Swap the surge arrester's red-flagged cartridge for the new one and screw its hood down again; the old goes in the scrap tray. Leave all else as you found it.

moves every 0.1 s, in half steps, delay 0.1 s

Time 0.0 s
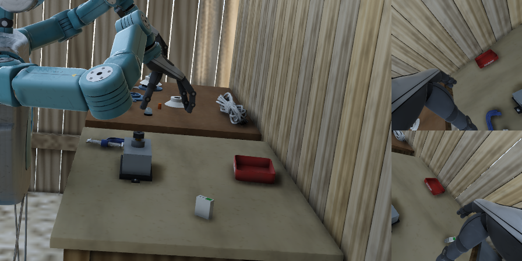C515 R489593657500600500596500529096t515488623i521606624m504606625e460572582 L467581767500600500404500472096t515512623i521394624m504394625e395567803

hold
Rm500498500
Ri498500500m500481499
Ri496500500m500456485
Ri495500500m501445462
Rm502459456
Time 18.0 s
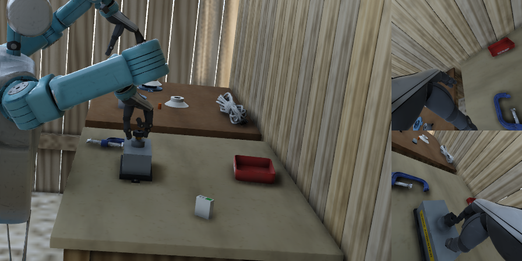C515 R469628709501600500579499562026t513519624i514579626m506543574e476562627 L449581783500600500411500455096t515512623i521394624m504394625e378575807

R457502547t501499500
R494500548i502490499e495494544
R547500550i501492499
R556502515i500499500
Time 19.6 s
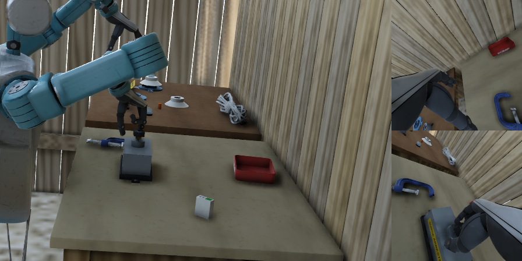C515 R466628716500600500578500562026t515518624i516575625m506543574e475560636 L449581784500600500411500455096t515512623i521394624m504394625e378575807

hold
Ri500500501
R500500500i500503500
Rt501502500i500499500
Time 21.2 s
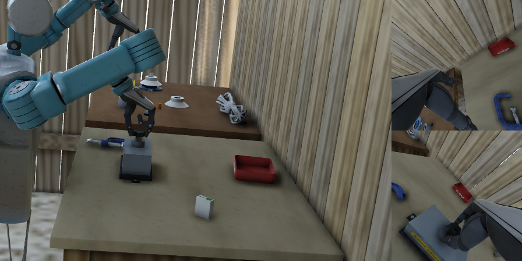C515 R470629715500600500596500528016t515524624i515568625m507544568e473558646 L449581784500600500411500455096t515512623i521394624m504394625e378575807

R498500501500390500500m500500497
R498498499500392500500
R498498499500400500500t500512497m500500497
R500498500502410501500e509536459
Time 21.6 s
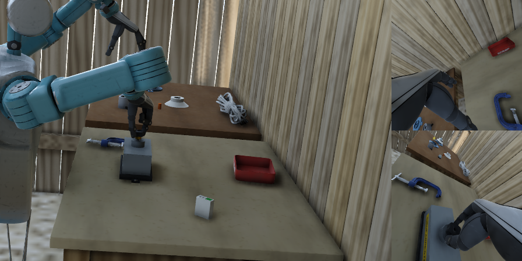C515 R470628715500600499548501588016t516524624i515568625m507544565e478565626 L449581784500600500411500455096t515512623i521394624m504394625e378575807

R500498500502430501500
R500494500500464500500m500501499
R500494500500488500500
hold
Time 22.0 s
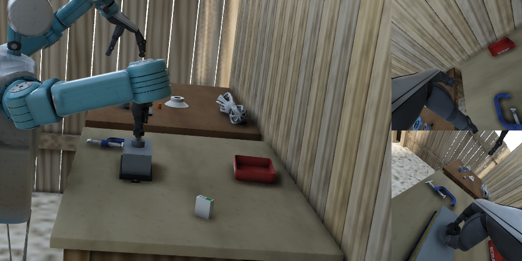C515 R470628715500600500510500600017t515524624i515568625m507544563e479571620 L449581784500600500411500455096t515512623i521394624m504394625e378575807

hold
hold
R500486500 L505510483500502500500e501494498
R501472496500502500500 L512522462500506500500e503488495
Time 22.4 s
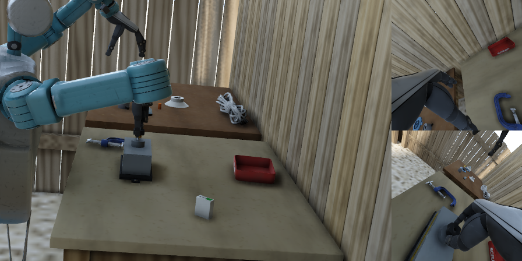C515 R470627715500600500509500600017t515524624i515568625m507545563e479571620 L449582783500600500411500455096t515512623i521394624m504394625e378575807

R510466476500510500500 L518534439500510500500
R523474450498522499500e485486448 L524546424500512500500
R535492429500530500500e480494428 L527552412500512500500
R541516414500532500500 L526554408500514500500
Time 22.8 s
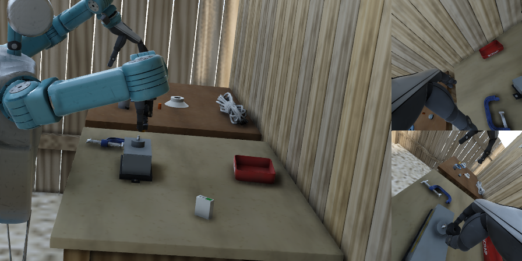C515 R473621709500600500520500598017t515524624i515568625m507545563e477569614 L454590770500600500408500462096t515512623i521394624m504394625e382575805

R543534408500534500500 L528556408500514500500
R544542410498534499500 L528556410498514499500
R541550414498534499500 L526558410498514499500
R538556417500534500500 L527558412500514500500e555512465
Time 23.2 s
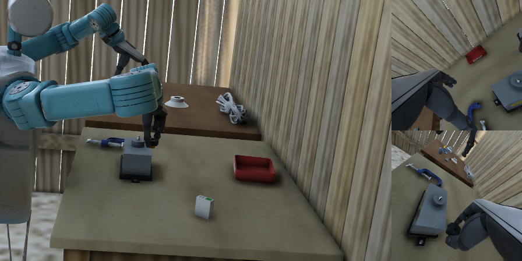C515 R483628689500600500543500590017t515524624i515568625m507545563e473574596 L459602750500600500404500471096t515512623i521394624m504394625e394577800

R537566423500534500500 L527560412500514500500
R533570430498532499500 L525562412498514499500
R523570450498528499500 L527564414498514499500
R516562469500524500500 L526566418500514500500
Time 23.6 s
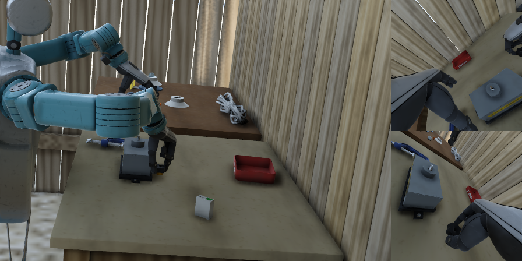C515 R490642674500600500564500577017t515524624i515568625m507545563e467584583 L465615731500600500402500481096t515512623i521394624m504394625e406581792

R508548486500514500500 L524572424501514498500
R502532494500506500500 L520578433499512498500
R500522500 L513576460498508499500
R499514502 L504568486
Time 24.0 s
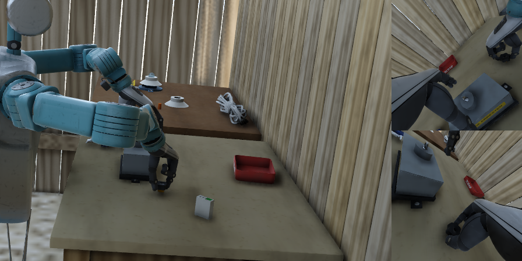C515 R491652671500600500571500571017t515524624i515568625m507545563e466589582 L470631716500600500400500491096t515512623i521394624m504394625e416589782

L500550500
R500502500 L499534502
L500518500
hold
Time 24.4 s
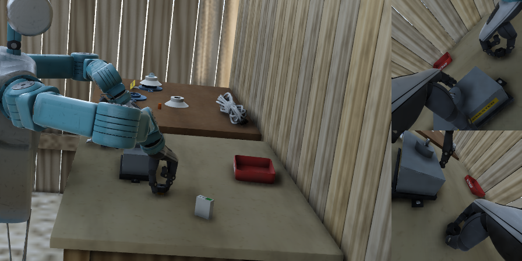C515 R491653671500600500571500571017t515524624i515568625m507545563e466589582 L470640715500600500400500491096t515512623i521394624m504394625e417596781

hold
hold
L498504499t500495501i500505501m500506500
L498508499t500489501i500511501m500511500
L498508499t500489501i500512501m500512500
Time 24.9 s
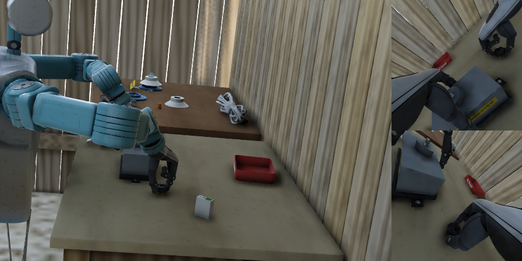C515 R491653671500600500571500571017t515524624i515568625m507545563e466590582 L470641715500600500400500491096t515509624i521398625m504397625e417597781

Lt500487500i500512500m500512500
Lt500488500i500499500m500512500
Lt500499500i500499500m500501500
Lt500487501i500509501m500503500
Lt501474500i499518501m500508500
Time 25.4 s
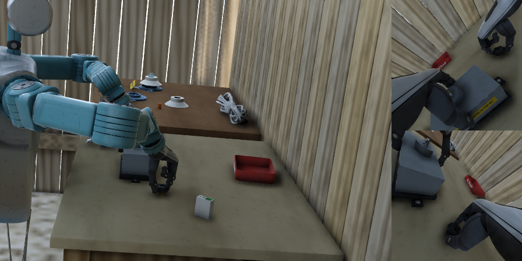C515 R491653671500600500571500571017t515524624i515568625m507545563e466590582 L470642715500600500400500491078t515499624i521406626m504406625e417597781

Lt501465497i499523500m500513499
hold
L502500501502500499500t502466496
Li500522499m500513499
L500500500500500500500
R500500500500502500500t500509498i501491498 L500498500
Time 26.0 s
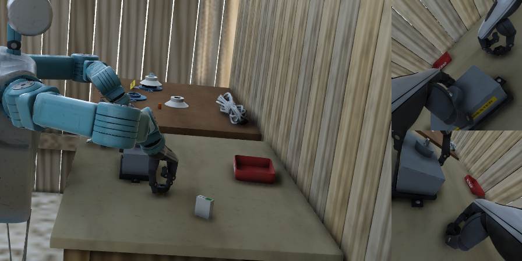C515 R491653671500600500571500571017t515524624i515568625m507545563e466590582 L470642715500600501400500491075t515497625i521407626m504407625e417597781

Rt500503500i500497500e501494502 L500484500
R500500500500502500500t500499500i500501500 L500464500
Rt500499500i500501500 L500438500
Rt500498500i500502500 L500416500
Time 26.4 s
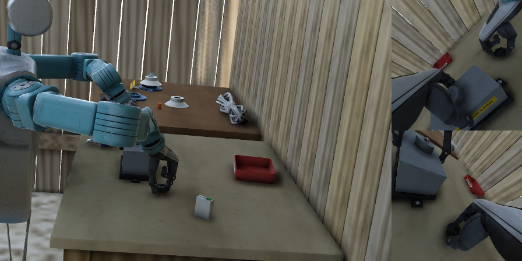C515 R491653671500600500572500570018t515523624i514569626m507545563e466589582 L470639715500600500400500491075t515497625i521408626m504407625e417596781

Rt500498500i500502500 L500398500
Rt500495500i500506500m500500502 L501392504
Rt500490500i500511500m500499506 L498406531e482448514
R500496500t500485500i500515500m500498507 L498428564e466464536
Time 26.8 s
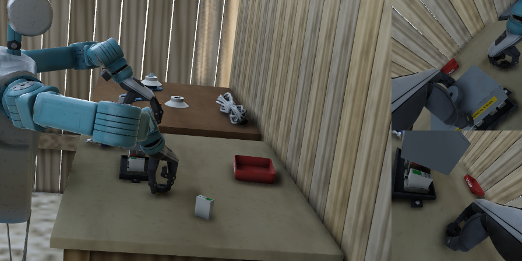C515 R491653671500600500572500570023t515520624i514572626m507545563e466589582 L470618716500600500400500491075t515497625i521408626m504407625e417585780

R498478501t500483500i500517500m500499507 L498454593e452488556
R497458505500502500500t501482500i501517500m500500505 L497476607e444506564
R490442524500516500500t501482499i501517499m500501504 L495492612e437516566
R479434548498528499500t500487498i501513498 L497498615e437520560
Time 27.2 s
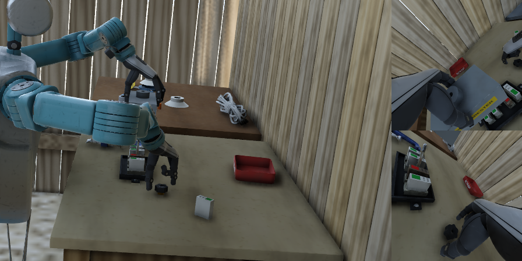C515 R491649671500600500572500569051t515501625i514593626m507543572e466587582 L469608733500600500400500491075t515497625i521408626m504407625e407582791

R467440570498534499500 L498502617e436522554
R462450583500538500500t500497499 L498502617e438520546
R458460590500538500500 L497504615e440516538
R457464592500538500500 L496506611e442512532
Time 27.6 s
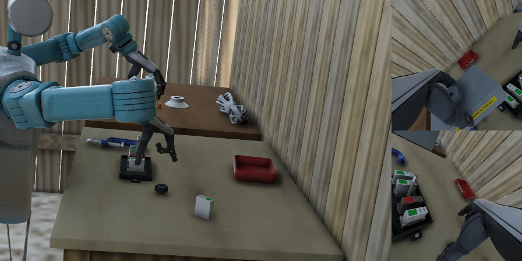C515 R485636684500600500586500551071t515488623i515606624m507544574e475576600 L469608758500600500400500491075t515497625i521408626m504407625e394586802

R455468594500538500500 L496506602e452514525
R455472592500538500500 L497506590e462514519
R462478581502532501500 L501504568
R468482566502526501500e478476598 L500504546
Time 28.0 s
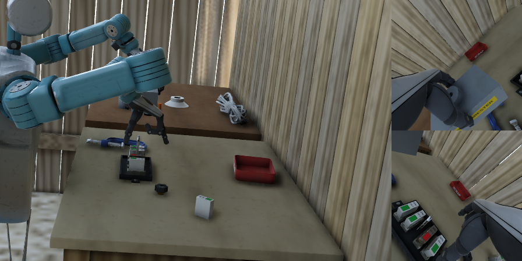C515 R476629704500600499597500524072t515488623i515606624m507544574e478565631 L468609780500600500400500491075t515497625i521408626m504407625e383589808

R478486546500518500500 L499500520
R486492529500512500500
R494498515
hold
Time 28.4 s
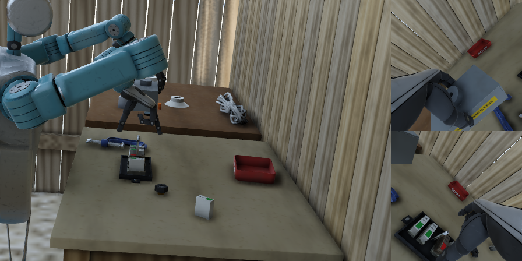C515 R471626715500600499600500510072t515488623i515606624m507544574e474562647 L468610786500600500400500491075t515497625i521408626m504407625e381590809

hold
hold
R501514482t500508502i500498501 L500500500
R501530465t500514502i500492502
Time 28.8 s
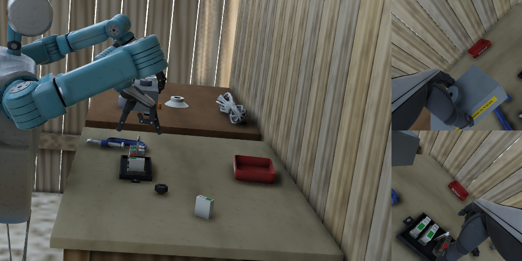C515 R470627715500600500600500509072t515488623i515606624m507544574e474562648 L468610786500600500400500491075t515497625i521408626m504407625e381590809

R501554463t500516501i500489501
R503570474t500512500i500488501 L500498500
R502572486500502500500t500510500i500489500
R500562494t500512500i500488500
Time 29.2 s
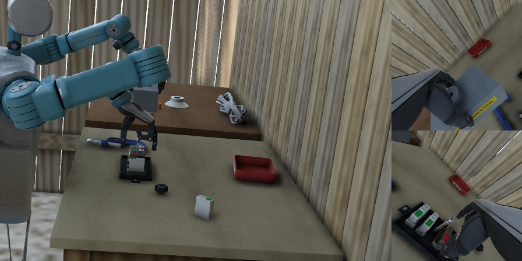C515 R471639709500600500600500509048t515505624i516592626m507544574e477567644 L468610786500600500400500491075t515497625i521408626m504407625e381590809

R498548499t500514500i500489500
R500534500t500512500i500489500
R500518500t500509500i500488500
Rt500496500i500488500
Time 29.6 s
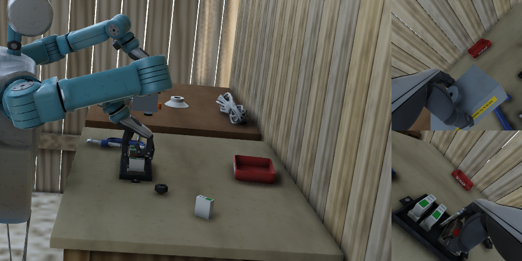C515 R471648708500600500600500508027t515518625i516578626m507544574e479573647 L468610786500600500400500491075t515497625i521408626m504407625e381590809

Rt500503499i500494499
Rt501518496i502482496m500500497
Rt503533490i504471490
Rt503536488i504467488m500500497
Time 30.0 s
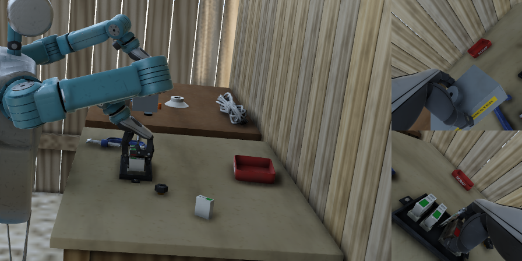C515 R471648708500600500600500508026t515519624i515575626m507544573e479573647 L468610786500600500400500491075t515497625i521408626m504407625e381590809

R500500500t503537488i504464487m500500497
Rt503536488m500500497
R500498500m500500497
R504492501t503535487i492475489m500500497
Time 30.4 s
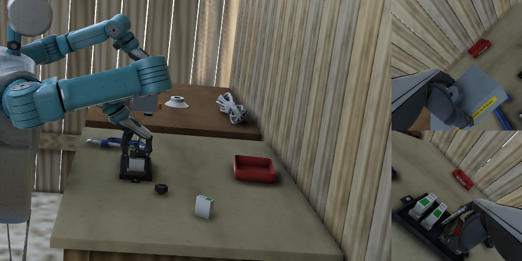C515 R470648708499600500600501509009t515525624i527555621m507544569e479573647 L468609786500600500400500491075t515497625i521408626m504407625e381590809

R513482497t505532488i493490496m500500497
R516476496t506532488m500500497
R516468496t506533487i496487494m500500497
R517466490t508533487i501482491
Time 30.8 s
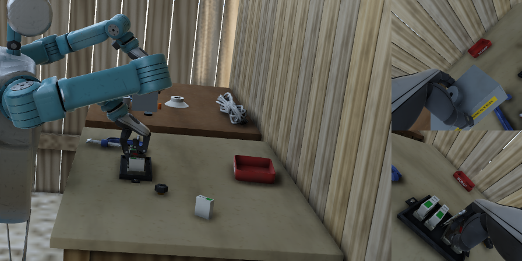C515 R469646710499600501600501510001t511530623i519550620m507544565e479573647 L467610786500600500400500491075t515497625i521408626m504407625e381590809

R516450488t508535486i503483491m500501498
R517426490499502496500t506536485i502489495
R522408493500500494500t505536484i502490495e483446469
R530408504502496494500t506530486i503485492
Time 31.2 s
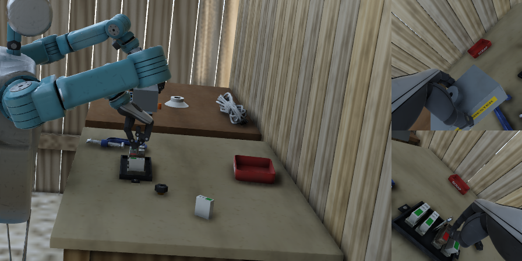C515 R471635708501600500600499509000t512539622i518544619m507545563e477567644 L468609786500600500400500491075t515497625i521408626m504407625e381590809

R543414511502494492500t504496503i497515506m500499502
R535448509i497514506m500499508
hold
R502500501
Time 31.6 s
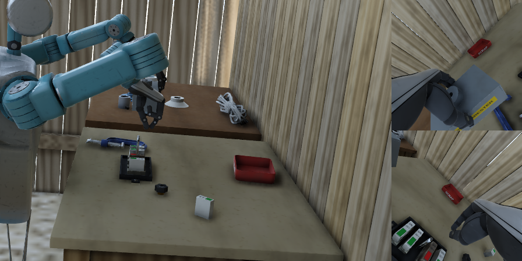C515 R478621710504600501599495512000t514537624i516555625m507544568e475560638 L468610786500600500400500491075t515497625i521408626m504407625e381590809

Rm500500502
Rm499500502
R500500500
R498506499t500495500i499505500m500500502
R492516498499500502500t500490500i499510500m500500502
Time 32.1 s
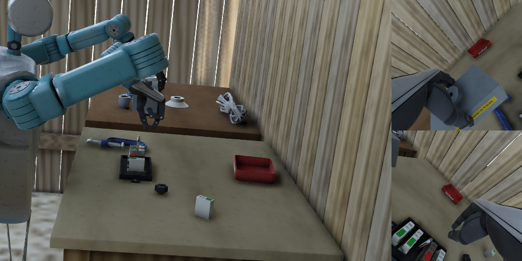C515 R478621710505600501599495512000t515536625i516558626m506544572e475560638 L468610786500600500400500491075t515497625i521408626m504407625e381590809

R490526497499502502500t500485500i499515500
R488528499499502502500t501483500i500517500m500500501
R488528499499502502500t500482500i500518500
R488528497t500481500i500518500
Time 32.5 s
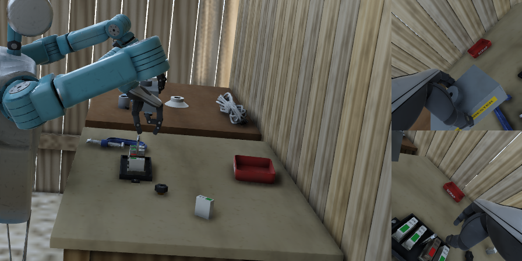C515 R476625710504600501599496511021t515522625i515572626m506544574e476562640 L468610786500600500400500491075t515497625i521408626m504407625e381590809

R488528497499502502500t500481500i500518500
R488528497499502504500t500485500i500514500
R490528497
R490528497t500497499
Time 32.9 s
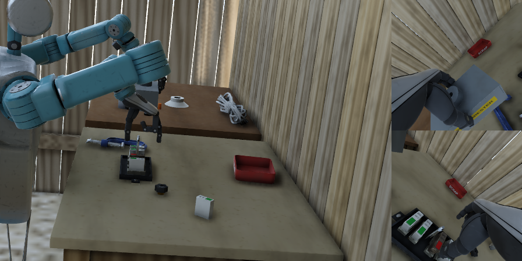C515 R474631709502600500600498509055t515499625i515595626m506544574e477565642 L468610786500600500400500491075t515497625i521408626m504407625e381590809

R488526497499502502500
R488526497
R492520498
hold
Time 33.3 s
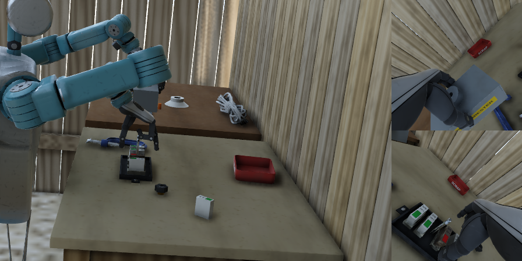C515 R471637708500600500600500508060t515496624i515598626m506544574e478567644 L468610786500600500400500491075t515497625i521408626m504407625e381590809

hold
hold
R500524500t500507500i500496499
R500546500501500502500t500512500i500490499
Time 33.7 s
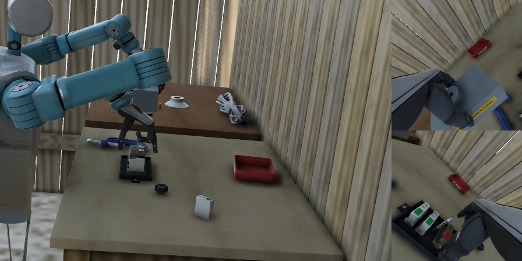C515 R471638708500600500600500509060t515496624i515598626m506544574e478568644 L468610786500600500400500491075t515497625i521408626m504407625e381590809

R500550500t500513500i500490499
R500538500t500513500i500488500
R500520500t500512500i500487500
Rt500511500i500487500
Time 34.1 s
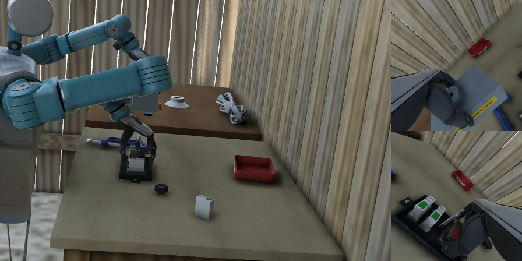C515 R471647708499600500600501509040t515510624i515586625m506544574e479573646 L468610786500600500400500491075t515497625i521408626m504407625e381590809

Rt500509500i500488500
R500500500t500501500i500495500 Lt501466497i499522500m501513499
Rt501510498i501488498m500500499
Rt502524494i503476494m500500497
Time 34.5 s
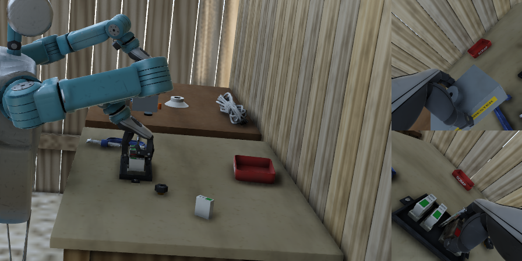C515 R471648708499600500600501509027t515517625i515576626m506544574e479574646 L468610786500600500400500491075t515497625i521408626m504407625e381590809

Rt504534489i505467488
Rt503533490i505467489m500500497
Rt503535488i505464487m500500497
Rm500500497
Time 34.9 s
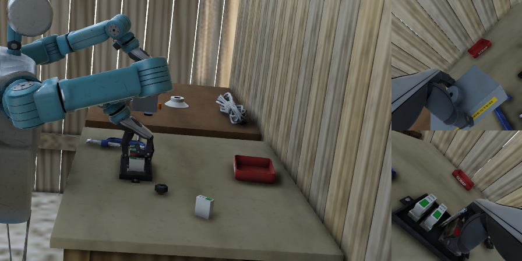C515 R471648708499600500600501509025t515519624i517574625m506544571e479574646 L468610786500600500400500491075t515498625i521408626m505407625e381590809

R500498500m500500497
R500492500
R500484500m500500497
R500482500
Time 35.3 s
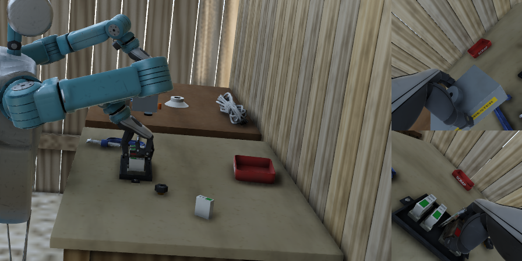C515 R471648708499600500600501509025t515519624i514574625m506544567e479574646 L468610786500600500400500491075t515498625i521408626m505407625e381590809

R500480500m500500497
R500472500
R500458500
R500438500501498498500m500501499e487462486
